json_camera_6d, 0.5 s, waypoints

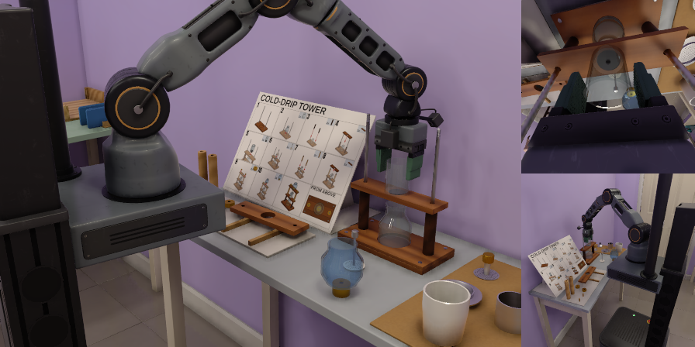R 295 -10 1217, 2 94 33, 66 24 -72, 65. Base. Camera 588, -2 -94 -33
{"arm": {"position": [0.295, -0.010, 1.217], "rotation": [0.755, -0.231, 0.614, 0.656, 0.240, -0.716], "gripper": 0.065}, "base": [0.000, 0.000, 0.000]}

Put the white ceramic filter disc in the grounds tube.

{"arm": {"position": [0.263, -0.043, 1.176], "rotation": [0.755, -0.232, 0.614, 0.656, 0.239, -0.716], "gripper": 0.034}, "base": [0.000, 0.000, 0.000]}
